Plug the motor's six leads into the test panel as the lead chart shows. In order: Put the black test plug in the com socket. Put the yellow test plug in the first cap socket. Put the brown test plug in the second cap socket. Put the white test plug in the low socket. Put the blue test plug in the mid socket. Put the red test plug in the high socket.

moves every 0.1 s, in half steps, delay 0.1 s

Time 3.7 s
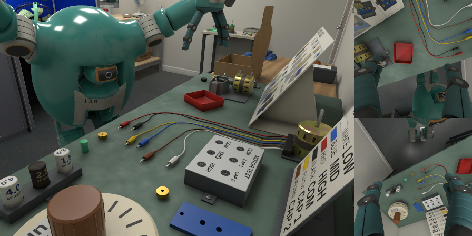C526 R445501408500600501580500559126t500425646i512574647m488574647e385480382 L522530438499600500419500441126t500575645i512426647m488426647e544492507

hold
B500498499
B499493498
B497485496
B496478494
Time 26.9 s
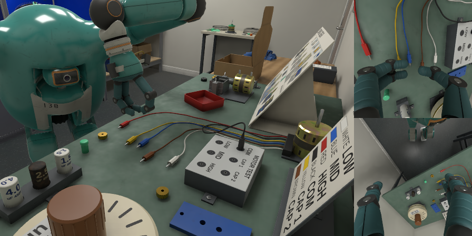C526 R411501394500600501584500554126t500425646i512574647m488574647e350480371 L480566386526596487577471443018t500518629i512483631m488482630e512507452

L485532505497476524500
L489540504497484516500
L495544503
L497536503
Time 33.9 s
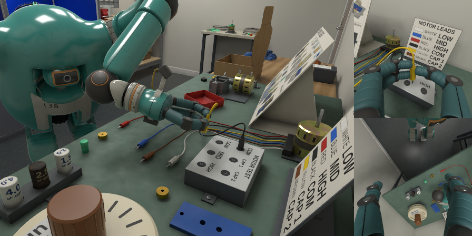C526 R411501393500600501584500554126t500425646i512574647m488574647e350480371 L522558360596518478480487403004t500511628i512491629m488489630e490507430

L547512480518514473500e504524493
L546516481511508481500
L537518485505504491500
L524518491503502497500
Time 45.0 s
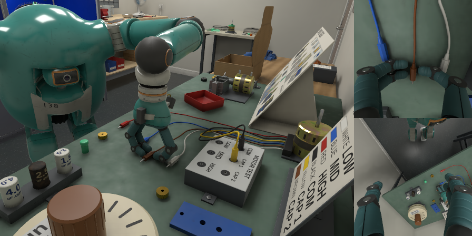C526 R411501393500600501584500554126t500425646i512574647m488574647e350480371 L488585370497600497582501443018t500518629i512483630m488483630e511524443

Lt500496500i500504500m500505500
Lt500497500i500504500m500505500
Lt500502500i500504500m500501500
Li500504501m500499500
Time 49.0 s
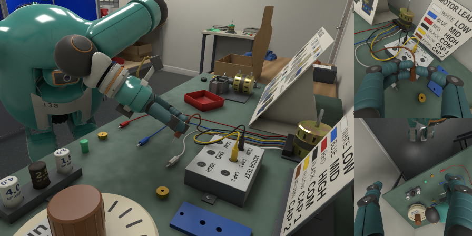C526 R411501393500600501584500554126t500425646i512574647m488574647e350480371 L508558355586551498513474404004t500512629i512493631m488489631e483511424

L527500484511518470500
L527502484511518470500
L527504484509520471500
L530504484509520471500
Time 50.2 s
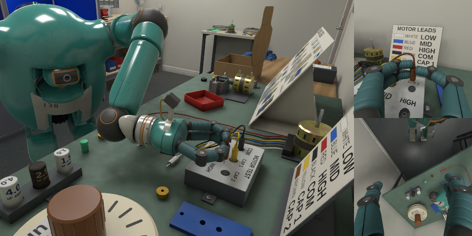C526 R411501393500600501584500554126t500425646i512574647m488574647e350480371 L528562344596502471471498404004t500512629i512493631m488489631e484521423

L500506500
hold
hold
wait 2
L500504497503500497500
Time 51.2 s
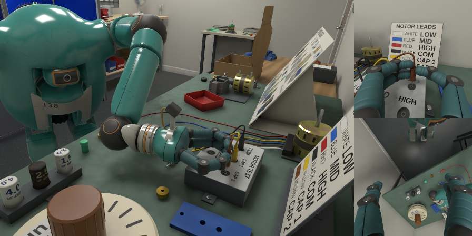C526 R411501393500600501584500554126t500425646i512574647m488574647e350480371 L529566344596500471471499404004t500512629i512493631m488489631e484524422

L500510500
L500510500
L500510500
L500508500
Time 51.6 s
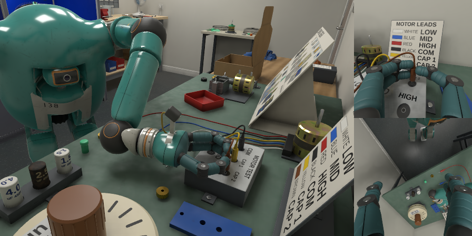C526 R411501394500600501584500554126t500425646i512574647m488574647e350480371 L528567344596500471471499404004t500512629i512493631m488489631e483525421

L500506500
hold
hold
L500508500
L500512500
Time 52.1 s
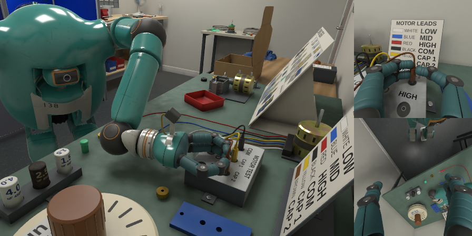C526 R411501393500600501584500554126t500425646i512574647m488574647e350480371 L528568344596500471471499404004t500512629i512493631m488489631e483526421

L501514498
L501518498
L500522500
L500522500
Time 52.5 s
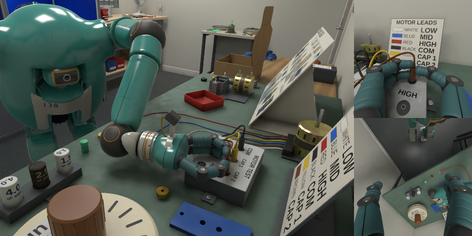C526 R411501394500600501584500554126t500425646i512574647m488574647e350480371 L528570344596499471471499404004t500512629i512493631m488489631e483527421

hold
hold
hold
L498510499
L498504499
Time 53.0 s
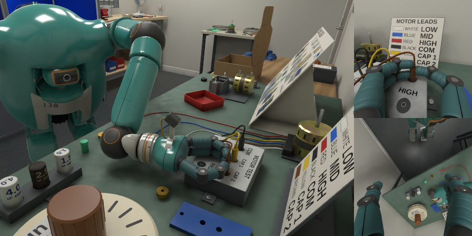C526 R411501394500600501584500554126t500425646i512574647m488574647e350480371 L528570344596499471471499404004t500512629i512493631m488489631e483527421

L500500497
hold
L500500500
hold
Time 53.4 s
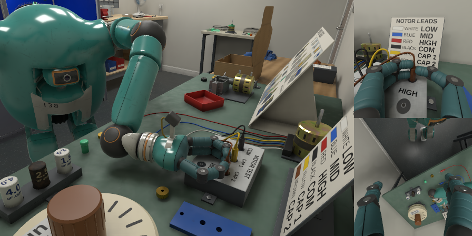C526 R411501393500600501584500554126t500425646i512574647m488574647e350480371 L528570344596500471471499404004t500512629i512493631m488489631e483527421

hold
Lt500485490
L500500497t500490493i500508494m500509494
Lt500498498i500498498m500501498
Lt500505501i500491500m500495500
Lt500506501i500490500m500494500
Lt500506501i500491501m500495500
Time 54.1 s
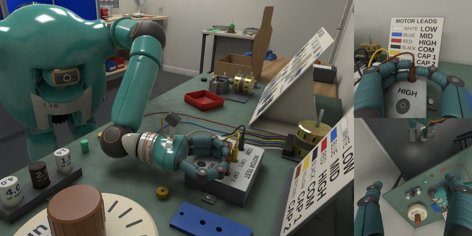C526 R411501393500600501584500554126t500425646i512574647m488574647e350480371 L528570344596500471471499404013t500516629i512486630m488485631e483527421

Lt500503500i500496500
Li500499500m500499500
Li500501500m500501500
Lt500499500m500501500
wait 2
L496500502
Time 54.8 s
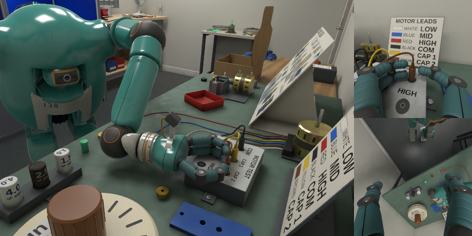C526 R411501393500600501584500554126t500425646i512574647m488574647e350480371 L528570344596500471471499404018t500518629i512483631m488483630e483527421

L489498504
L478496507
L468494509
L463490512496496510500
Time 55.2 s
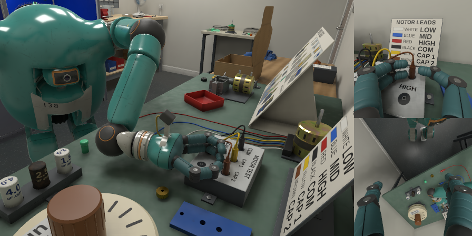C526 R411501393500600501584500554126t500425646i512574647m488574647e350480371 L524569345596500471471499404018t500518629i512483631m488483630e482525421

L458486514491490519500e487470499
L460482515487486524500
L463484515485484529500
L470482516485482532500
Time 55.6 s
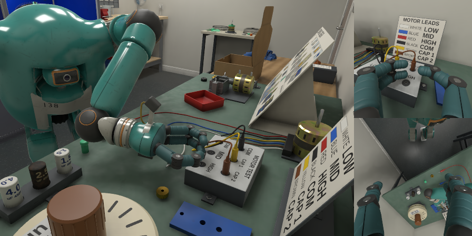C526 R411501393500600501584500554126t500425646i512574647m488574647e350480371 L515566349597515479481487403018t500518629i512483631m488483630e481519421

L474482515485482532500
L477484514485484532500
L481486515485482532500
L484488515484482531500
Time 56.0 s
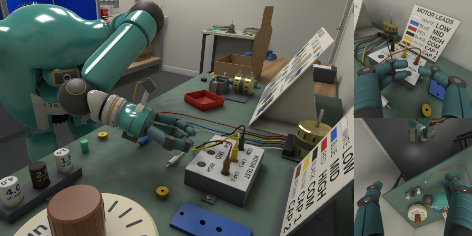C526 R411501393500600501584500554126t500425646i512574647m488574647e350480371 L510563352592536489499474404018t500518629i512483631m488483630e482514423

L484488515484484531500
L488490516486484531500
L490492515486484531500
L491494516484482531500
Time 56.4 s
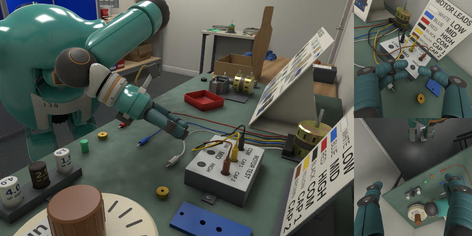C526 R411501393500600501584500554126t500425646i512574647m488574647e350480371 L506561356583556495518465408018t500518629i512483631m488483630e486511426

L491494516484482531500
L492496515485484532500
L495500514485484532500
L495502514485484532500
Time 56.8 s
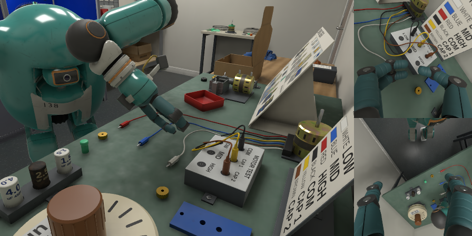C526 R411501393500600501584500554126t500425646i512574647m488574647e350480371 L504560359568574497538461416018t500518629i512483631m488483630e492509430

L495502514486484531500
L497504516486484531500
L498508514484482531500
L499510513484482531500
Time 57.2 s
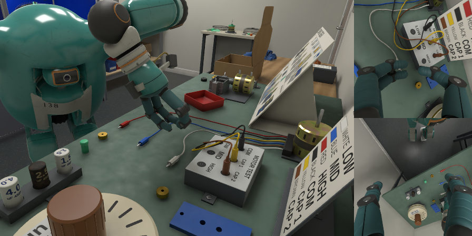C526 R411501393500600501584500554126t500425646i512574647m488574647e350480371 L503562362549587495557463427018t500518629i512483631m488483630e499510436

L499512513485484532500
L499518513485484532500
L502522513485484532500
L504530511485484532500
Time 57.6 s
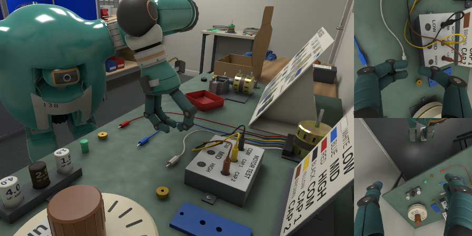C526 R411501393500600501584500554126t500425646i512574647m488574647e350480371 L502565365528595490574472439018t500518629i512483631m488483630e508513443

L502536510485484529500
L501544508490490518500
L499546504496496507500e512516511
L499536502
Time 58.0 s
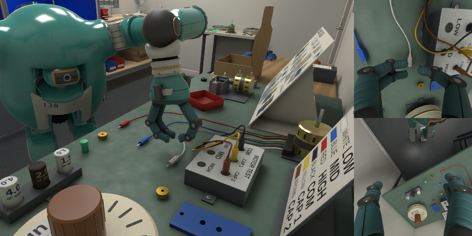C526 R411501393500600501584500554126t500425646i512574647m488574647e350480371 L502574366515598484582479447018t500518629i512483631m488483630e513518448

L500522500
L503510500
hold
hold
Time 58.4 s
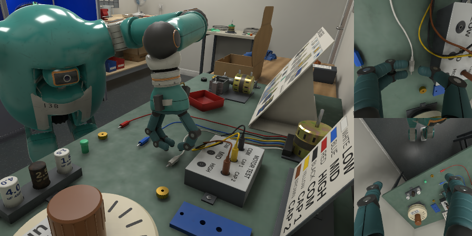C526 R411501393500600501584500554126t500425646i512574647m488574647e350480371 L502577366515598484582479447018t500518629i512483631m488483630e513519448

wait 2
L500508500
L500516497
L500522497503502500500
L501524498
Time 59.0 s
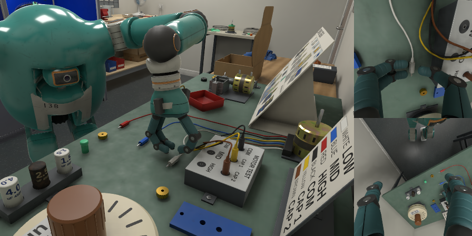C526 R411501393500600501584500554126t500425646i512574647m488574647e350480371 L502580366515598485582479446018t500518629i512483631m488483630e513521447

L500520500500500500500
L500516500499500502500
L497510503503500508500
L495508503511500515500
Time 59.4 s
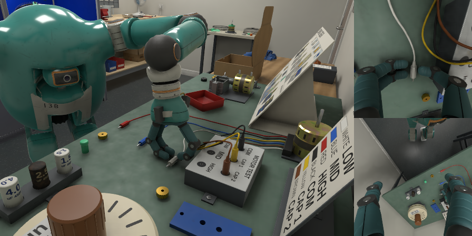C526 R411501393500600501584500554126t500425646i512574647m488574647e350480371 L502584366512598486582482446018t500518629i512483631m488483630e514523447

L492508503512500516500
L490508505510500516500
L493506505
hold
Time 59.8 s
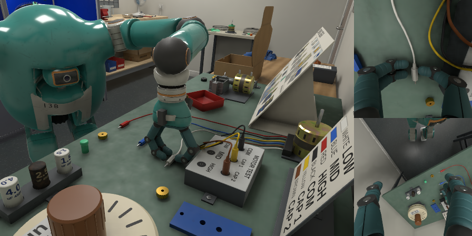C526 R411501393500600501584500554126t500425646i512574647m488574647e350480371 L500585367502600493583495445017t500518629i512484630m488483630e513525445

Li500498501
Lt500496500i500504501m500505500
hold
Lt500495500i500504501m500505500
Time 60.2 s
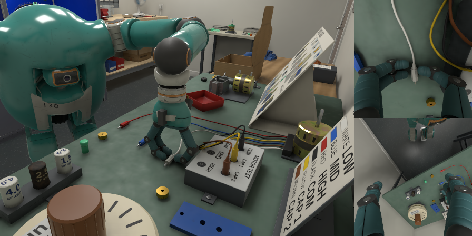C526 R411501393500600501584500554126t500425646i512574647m488574647e350480371 L500585367502600493583495445012t500515629i512487630m488486630e513525445

Lt500496500i500504501m500505500
Lt500501500i500504501m500502500
Lt500501499i500500501m500501499
Lt500497498i500502499m500503498
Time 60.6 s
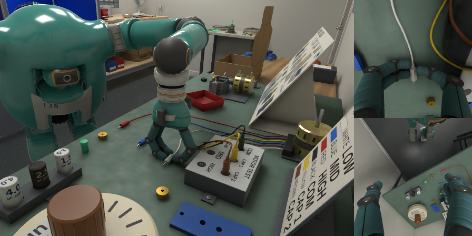C526 R411501394500600501584500554126t500425646i512574647m488574647e350480371 L500585367502600493583495445009t500515630i512490630m488489631e513525445

Lt500494497i500502498m500504498
Li500503498m500504498
Li500503499
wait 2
L500494500t500492496i500506498m500507497
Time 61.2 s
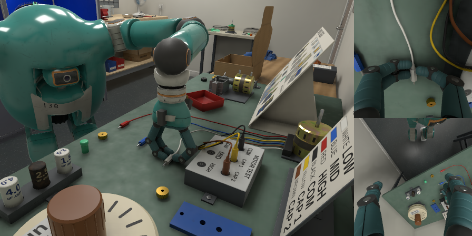C526 R411501393500600501584500554126t500425646i512574647m488574647e350480371 L500585367502600493583494445006t500513629i512490629m488489630e513525445

L500484500t500487492i500510495m500511494
L503468500t500485490i500511493m500513493
L502456501501500498500i500511493
L502450501504504493500t500486491i500511494
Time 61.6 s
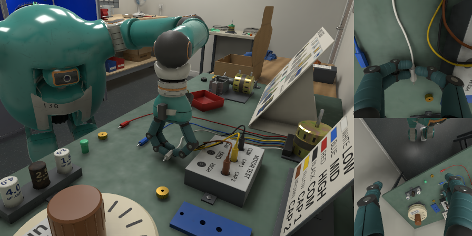C526 R411501393500600501584500554126t500425646i512574647m488574647e350480371 L501579367502600493583494445004t500512628i512491629m488490630e512522445

L502452501509510484500
L504458501513516476500
L504464501514520472500
L506470502514520472500
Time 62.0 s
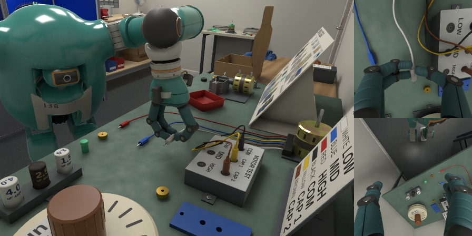C526 R411501393500600501584500554126t500425646i512574647m488574647e350480371 L502570368518598500575486435004t500512629i512491630m488490630e507516441

L507474504512518471500
L507476504514520469500
L507480504515520471500
L507482504515520471500
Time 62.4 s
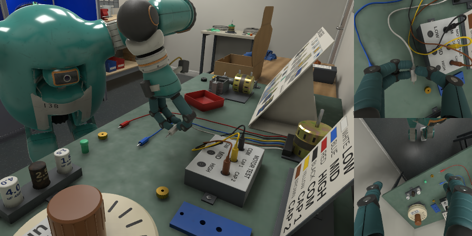C526 R411501393500600501584500554126t500425646i512574647m488574647e350480371 L504565369539592505560478423004t500512629i512491630m488490630e502512438

L509484505514520469500
L510486506512518471500
L512488505514518472500
L513488503514520472500e484478497
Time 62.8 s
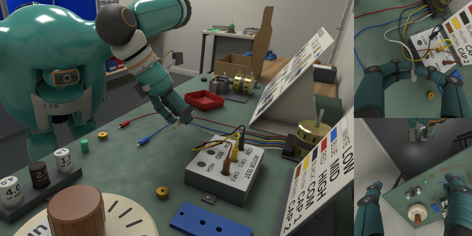C526 R411501393500600501584500554126t500425646i512574647m488574647e350480371 L507561370559580507543475413004t500512629i512491630m488490630e499509436

L511490502515520471500e479470497
L512490505514520469500e481474497
L513494506512520471500
L514496505514518472500
